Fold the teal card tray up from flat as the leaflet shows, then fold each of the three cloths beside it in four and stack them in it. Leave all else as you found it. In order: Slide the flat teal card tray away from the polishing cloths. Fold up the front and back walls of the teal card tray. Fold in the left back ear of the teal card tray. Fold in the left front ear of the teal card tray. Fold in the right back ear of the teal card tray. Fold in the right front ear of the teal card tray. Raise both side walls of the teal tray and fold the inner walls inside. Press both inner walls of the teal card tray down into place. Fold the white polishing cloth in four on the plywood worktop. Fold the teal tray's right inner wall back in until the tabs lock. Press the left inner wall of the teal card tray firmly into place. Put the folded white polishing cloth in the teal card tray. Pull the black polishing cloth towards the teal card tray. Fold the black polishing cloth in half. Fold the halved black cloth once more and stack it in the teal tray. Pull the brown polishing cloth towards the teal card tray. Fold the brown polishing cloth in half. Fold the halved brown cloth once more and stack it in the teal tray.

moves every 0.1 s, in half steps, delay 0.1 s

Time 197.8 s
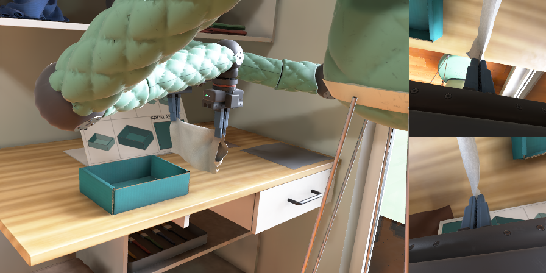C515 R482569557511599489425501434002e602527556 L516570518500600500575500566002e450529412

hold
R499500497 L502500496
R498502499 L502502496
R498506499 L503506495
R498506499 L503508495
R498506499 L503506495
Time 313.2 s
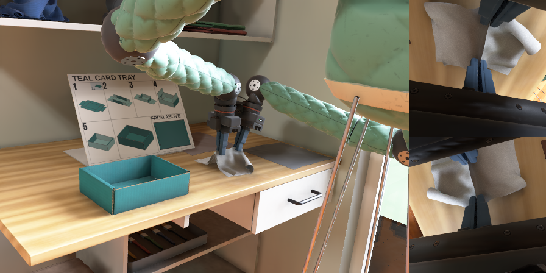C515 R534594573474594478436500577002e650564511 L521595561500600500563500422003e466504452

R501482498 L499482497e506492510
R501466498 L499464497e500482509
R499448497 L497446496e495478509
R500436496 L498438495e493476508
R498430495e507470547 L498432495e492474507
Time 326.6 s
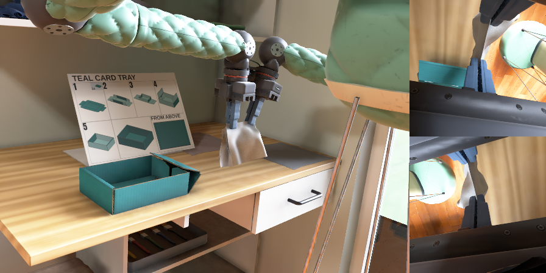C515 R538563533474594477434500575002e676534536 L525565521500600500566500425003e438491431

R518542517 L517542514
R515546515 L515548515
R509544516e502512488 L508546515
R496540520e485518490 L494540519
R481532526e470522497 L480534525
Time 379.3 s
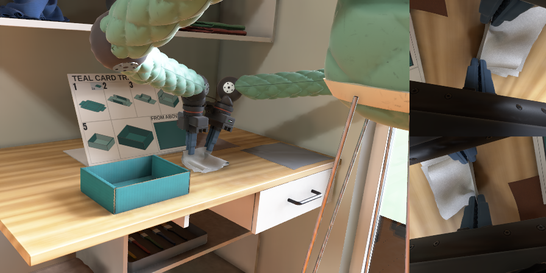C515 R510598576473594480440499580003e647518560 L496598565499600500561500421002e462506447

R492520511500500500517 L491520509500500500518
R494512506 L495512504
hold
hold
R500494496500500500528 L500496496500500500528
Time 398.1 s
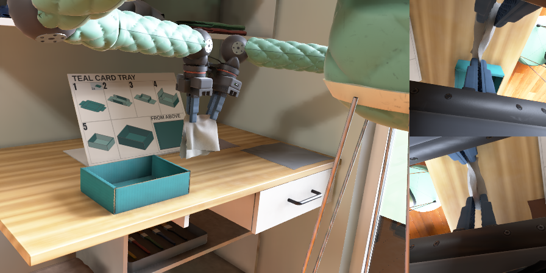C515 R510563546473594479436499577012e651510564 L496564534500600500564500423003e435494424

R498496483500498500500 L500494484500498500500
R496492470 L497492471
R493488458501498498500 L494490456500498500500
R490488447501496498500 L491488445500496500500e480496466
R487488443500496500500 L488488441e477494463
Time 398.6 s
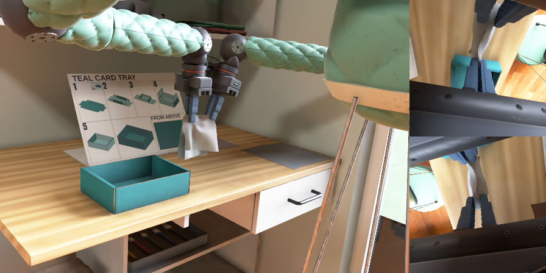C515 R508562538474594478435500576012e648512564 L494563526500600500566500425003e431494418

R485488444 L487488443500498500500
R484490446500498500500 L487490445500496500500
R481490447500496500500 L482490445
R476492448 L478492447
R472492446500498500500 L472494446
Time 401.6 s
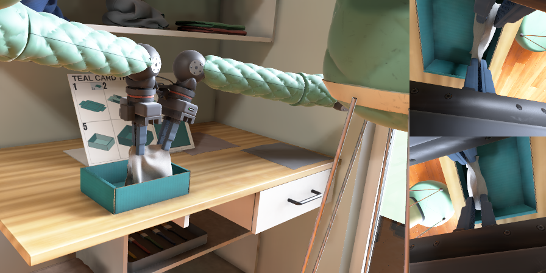C515 R479575496475594478433499574012e611535551 L466575484500600500568500427003e416494371

hold
hold
hold
hold
hold
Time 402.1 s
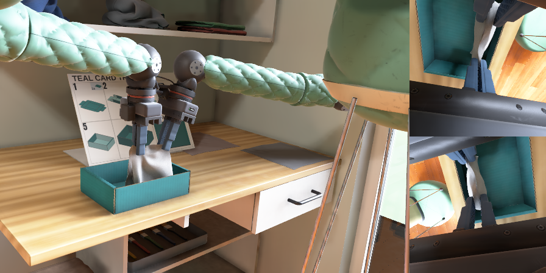C515 R479575496475594478433500574012e612535551 L466575484500600500568500427003e416494371

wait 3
R506500494 L505500496
R507504490 L509504491
R511508488 L511508488
R510512490 L510512490
R506516494 L506516494
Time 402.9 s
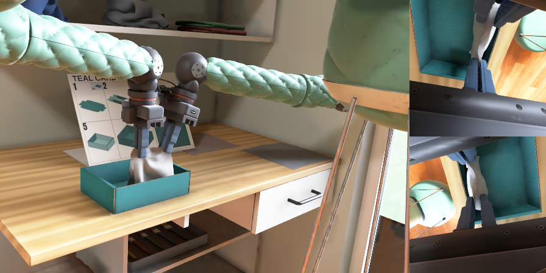C515 R481577494475594477433500574012e613536550 L468578482500600500568500427003e416495370

R499516502 L500516500
R493516508 L494516506
R490514510 L492514511
R489510512 L489510512
R488506514 L488508514
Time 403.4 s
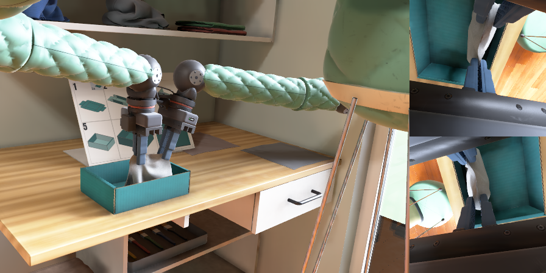C515 R479581496475594477433500574012e613537549 L466582484500600500568500426003e417497371

R487506516 L488506514
R487506516 L488506514
R488508514 L486508513
R489508512 L488510514
R488510514 L488510514
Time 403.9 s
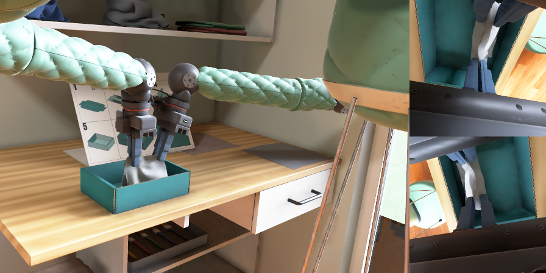C515 R476584500475594477433500574012e611537549 L462584488500600500568500427003e418498374

R489510512 L489510512
R492508507 L492508507
R495504504 L494504506
R497500501
hold
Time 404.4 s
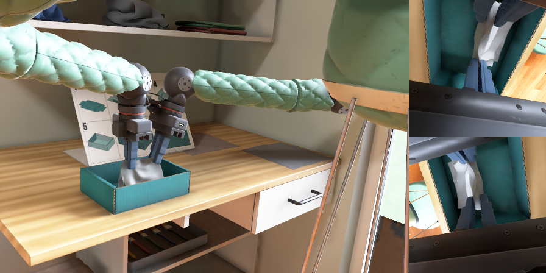C515 R473586503475594478433500574012e609537549 L460587491500600500568500427003e419499376

hold
L501498498
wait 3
R499502502 L499502502
R497508505 L495506504
R493514508 L493512508
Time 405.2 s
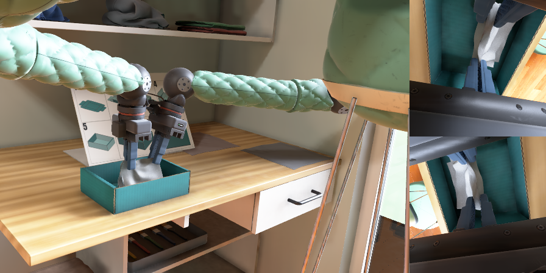C515 R473587503475594477433500574012e609537549 L460588491500600500568500427003e419499376

R490518510 L491516509e506504519
R490518510 L490520510
R492518511 L490518510
R493520510 L491520509
R491520509 L491520509
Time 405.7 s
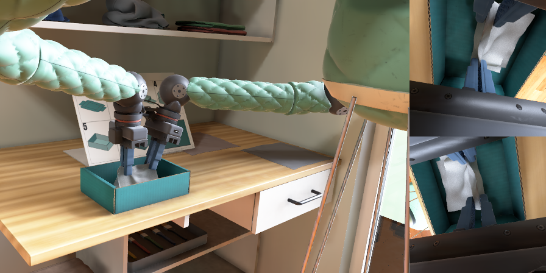C515 R470593506475594477433500574012e607538547 L457593494500600500568500427003e420500379

R491520509 L492520507
R493520508 L493520508
R493520508 L493520510
R491520509 L493522510
R490518510 L491520509
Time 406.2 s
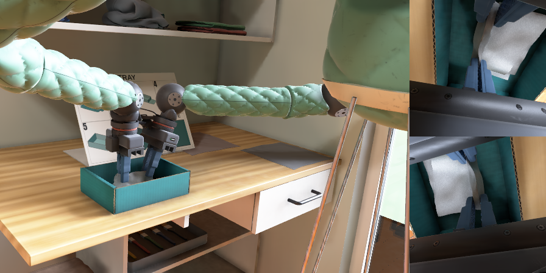C515 R467599509475594477433500574012e606539546 L454599497500600500568500427003e422503381

R492518511 L490518510
R493514510 L491512509
R494508506 L494508506
R496502503 L499506502
hold
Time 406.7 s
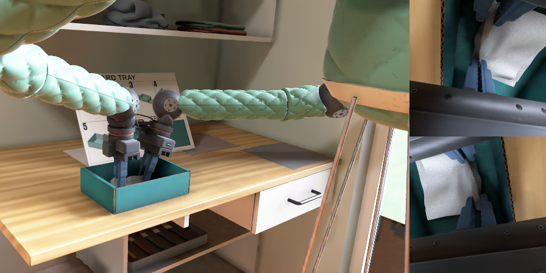C515 R465603512475594477433500574012e604540545 L452603499500600500568500427003e423505383

R501498498
hold
R501498498500500500514 L501500498500500500523
hold
hold
hold
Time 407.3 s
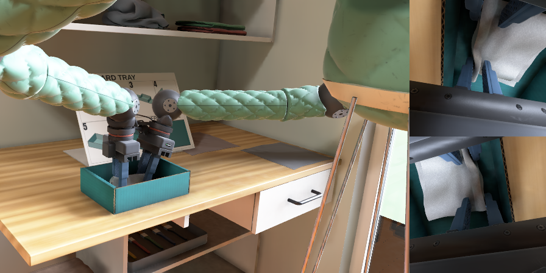C515 R465603512475594477433500574026e603540545 L452604499500600500568500427026e423505384

hold
R499492502 L499492502
R495486504 L495486504
R495476504 L495476504
R499470502 L497468501
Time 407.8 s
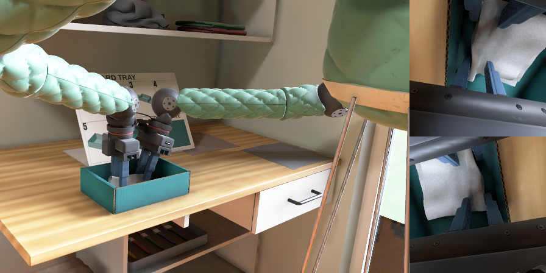C515 R464601513475594477433500574026e603540545 L451602500500600500568500427026e423505384

R503460499 L501460498
R505456496 L505458496e493482505
R502468496 L505470496
hold
R501496498 L503496499
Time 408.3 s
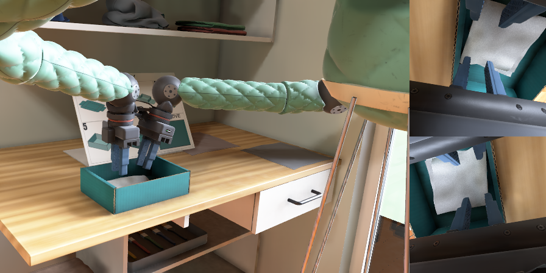C515 R464593512475594478433499574026e603537547 L451594500500600500568500427026e421500383

hold
L501494498
R501486498 L502480496
R502472496 L502460496500500500503
R504456497 L506448494500494500500
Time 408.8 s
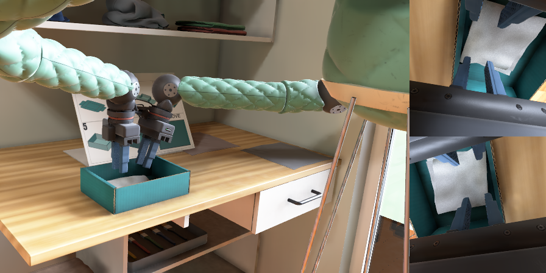C515 R464592512475594477433500574026e603537548 L451592500500600500568500427026e420500383

R510448499501500498512e489480517 L515444490500486500508
R524452511505500496500 L528452481500478500500
R539462528507500492519 L539464478500470500500
R549474540507500492500 L541480479500468500500e504508497
R551482544506500494507 L539488482500466500504e504510500
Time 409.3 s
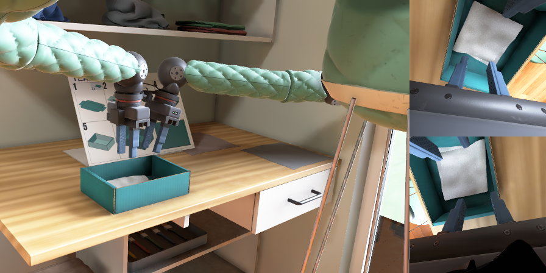C515 R470581516478596481433500574045e605531553 L458580496500600500580500440034e418497379

R554490543506500494500 L537494486500466500500
R555494541507500492507 L538496489500466500500
R555496541507500492500 L538496493500466500500
R555500541506500494506 L537494495500468500503
R556500539506500494500 L537494495500468500500
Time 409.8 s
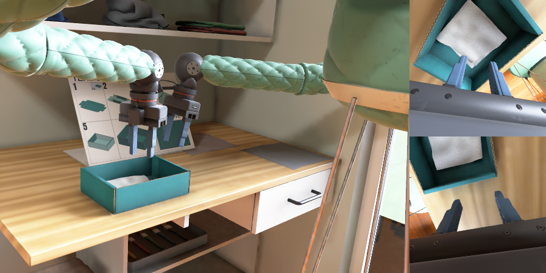C515 R486580529484598486433499574065e619524559 L468579494499600500596501471041e420502379

R556500539506500494506 L538496498501468498500
R554500538506500494500 L537496499501468498500
R554502538506500494506 L537498499500466500504
R556500539506500494500 L535498498500466500500
R556500539506500494505 L534498500500468500500e514518517
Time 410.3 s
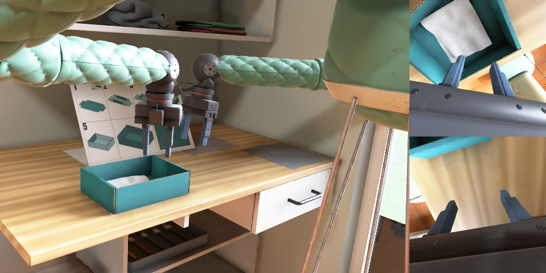C515 R499581539489599491433499574077e629520562 L477579494500600500600500498045e423507380

R554500538506500494500 L532496499500468500500e513516518
R553502540506500494505 L534498500500468500500
R553504540505500496500 L534498500500468500500
R552504539505500496504 L532498504500466500500
R552506537505500496500 L532498504500466500500
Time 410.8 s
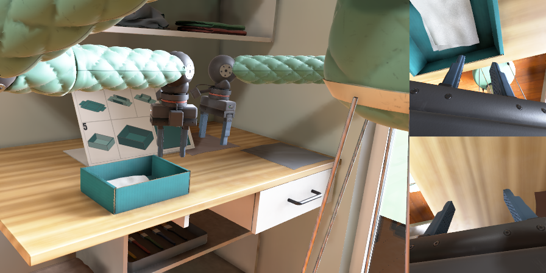C515 R514582551493600495433499574091e642513564 L486579495500600500596500528045e427512383

R552508537505500496504 L534498505500468500500
R552508539505500496500 L534498505500468500500
R552508539506500494504 L531498505502468501500
R547508535 L528496506502472501500
R540508531502500496500 L524496506500474500500
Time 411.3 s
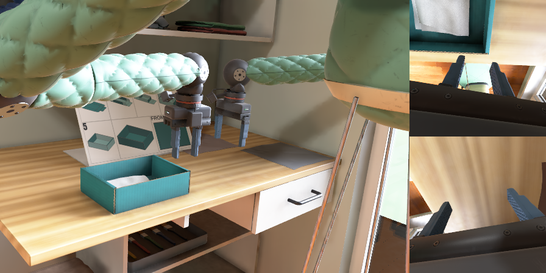C515 R529585562498600499433499574099e654506565 L495579497499600500582500557045e433520387

R531506523502500496500 L520498504500480500500e513512518
R522502514 L512498502500486500500e509506514
R511498506503500499500 Le504502509
L504498497
hold
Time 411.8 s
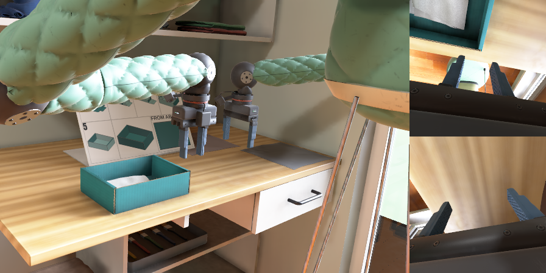C515 R534586566499600500433499574099e658504565 L498579498500600500575501566045e435522389

hold
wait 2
L499498497
R500496496 L498498495
hold
hold
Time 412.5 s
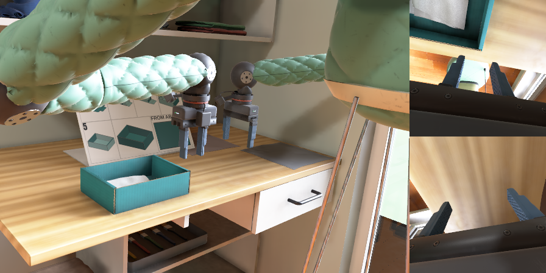C515 R534586566499600501433499574099e658504565 L498579498500600500575501566045e435522389

hold
R499498497
Re491532486
Re496554473
Re497562467
Re496560466
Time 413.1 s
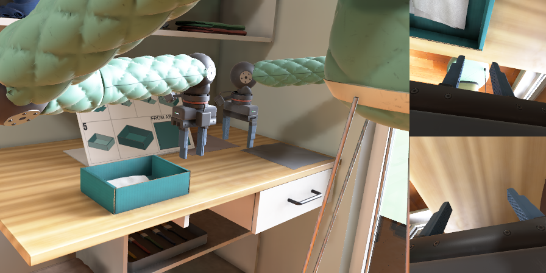C515 R533586566499600500433499574099e658509562 L498579498500600500575501566045e435522389

Re492562464
Re491564461
Re488564459
Re487564457
Re484566455
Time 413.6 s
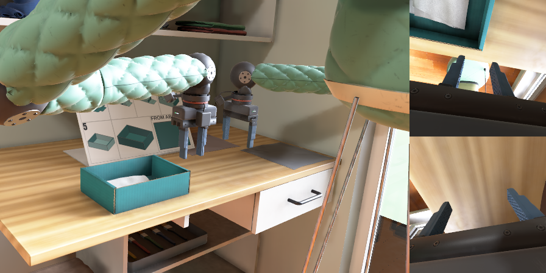C515 R533586566499600500433499574099e659524553 L498579498500600500575501566045e434522389

Re480564453
Re477566449
Re474564447
Re470564445
Re467562443
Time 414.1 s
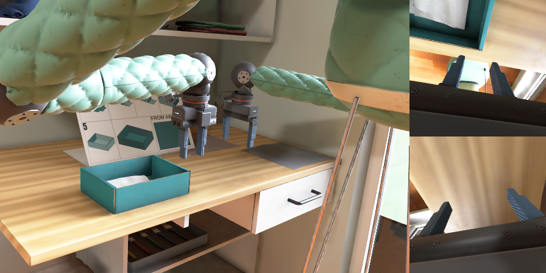C515 R533586566499600500433499574099e657540540 L498579498500600500575501566045e435522389

Re462562443
Re461558442
Re456556442
Re459544450
hold
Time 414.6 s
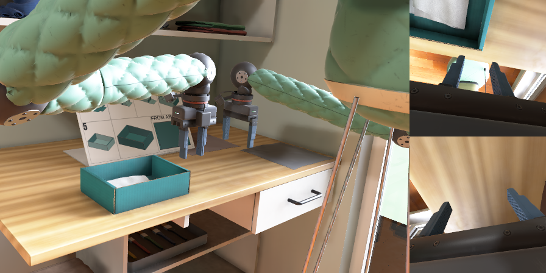C515 R534586566499600500433499574099e651556524 L498579498500600500575501566045e435522389

R501496498
hold
hold
hold
R511498506
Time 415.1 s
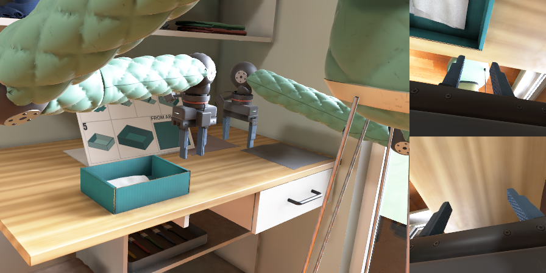C515 R534586566499600501433499574099e649558520 L498579498500600500575501566045e435522389

R524500518
R538504530e516492509
R545506538498500499500e520490509
R553510545e527484510
R558512548e530480512
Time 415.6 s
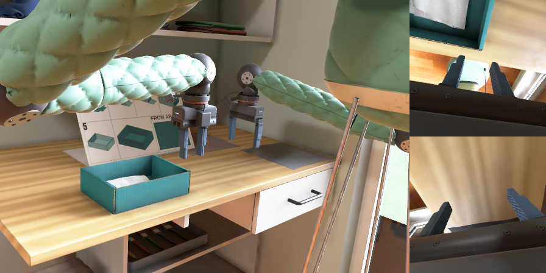C515 R541588572500600500433500574099e654556521 L498579498500600500575501566045e435523389

R558514548e531482510
R557516547e528484511
R557520547e527484510
R557522547e525484509
R551520541e518488505
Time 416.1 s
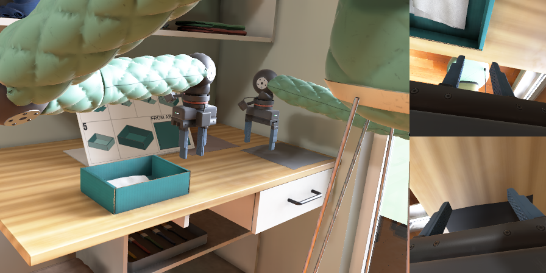C515 R556593585500600500433500574099e665551523 L498579498500600500575501566045e435523389

R545520535
R532514524
R524510515
R511504506
hold
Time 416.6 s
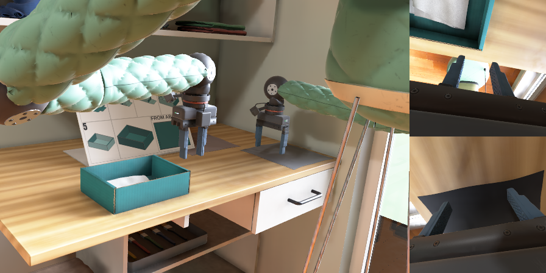C515 R566598594500600500433500574099e671548523 L498579498500600500575501566045e434522389

hold
hold
R504510500
R505524503
R504528500
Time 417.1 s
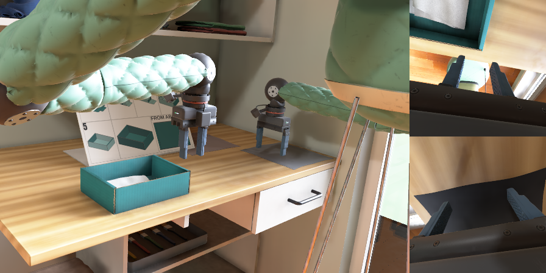C515 R567600595500600500433500574099e671548523 L498579498500600500575501566045e434522389

R501520498
R501512498
R501508498
hold
R500500496
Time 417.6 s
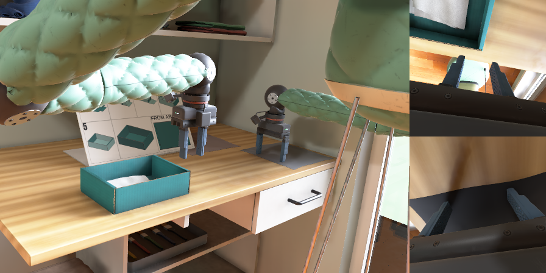C515 R567606595500600500433500574099e671549522 L498579498500600500575501566045e434522389

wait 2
R501498498
hold
R499498497
R493498492
R486498483
R477498476
